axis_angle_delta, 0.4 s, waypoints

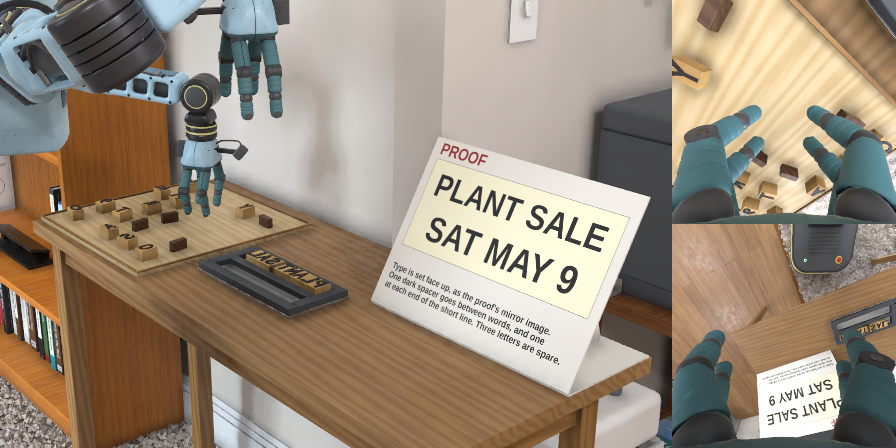R 343 -279 426, 0 0 -100, 0 100 0, 112, tips 19 -66 131, 19 66 131, -19 66 131, -19 -66 131. L 385 354 70, -3 2 -100, -52 -85 0, 43, tips 19 30 131, 19 -30 131, -19 -29 131, -19 29 131. Base. Camera 47 -1586 736, 28 90 -34, 95 -30 0

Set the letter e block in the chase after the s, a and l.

right position: 0.0 0.0 0.0; rotation: -0.87 -0.47 -0.13 0.1; thumb: 0.0 0.0 0.0; index: 0.0 0.0 0.0; middle: 0.0 0.0 0.0; ring: 0.0 0.0 0.0
left position: -3.9 14.8 0.1; rotation: 0.01 0.04 1.00 30.6; gripper: 4.4; thumb: 0.0 0.0 0.0; index: 0.0 -0.1 0.0; middle: 0.0 0.0 0.0; ring: 0.0 0.0 0.0
base: 0.0 0.0 0.0
